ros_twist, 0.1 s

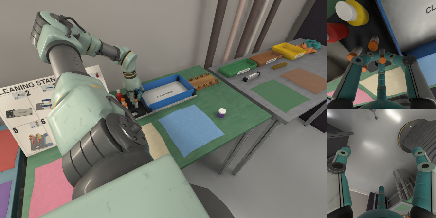R 264 -536 341, 0 0 -100, 0 100 0, 142, tips 0 -82 147, 71 41 147, -71 41 147. L 211 683 80, 1 -1 -100, 100 3 1, 14, tips 0 16 146, 11 -6 146, -14 -8 146. Base. Head 62 45. Camera 62 73 618, 33 62 -71, 88 -47 0

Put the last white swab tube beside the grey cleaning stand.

right_twist: {linear: {x: 0.000, y: 0.000, z: 0.000}, angular: {x: 0.00, y: 0.00, z: 0.00}}
right_gripper: {position: 0.142}
right_thumb: {thumb_x: 0.000, thumb_y: 0.000, thumb_z: 0.000}
right_index: {index_x: 0.000, index_y: 0.000, index_z: 0.000}
right_middle: {middle_x: 0.000, middle_y: 0.000, middle_z: 0.000}
left_twist: {linear: {x: 0.000, y: 0.000, z: 0.000}, angular: {x: 0.00, y: 0.00, z: 0.00}}
left_gripper: {position: 0.013}
left_thumb: {thumb_x: 0.000, thumb_y: 0.036, thumb_z: 0.010}
left_index: {index_x: 0.036, index_y: -0.025, index_z: 0.015}
left_middle: {middle_x: -0.040, middle_y: -0.020, middle_z: 0.015}
cmd_vel: {linear: {x: 0.000, y: 0.000}, angular: {z: 0.00}}
head: {pan: 0.00, tilt: 0.00}
